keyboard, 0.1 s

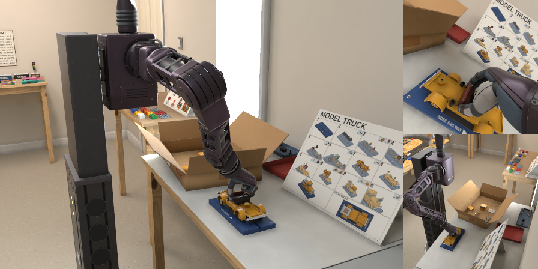R 109 515 1112, -8 98 19, 91 0 41, 39, tips 14 12 105, 20 64 105, 5 64 105, -9 36 47, -18 35 42. Base. Camera 575, 0 28 96, 100 1 0

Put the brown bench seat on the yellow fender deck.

> thumb 0 -4 0 index 0 3 0 middle 0 2 0
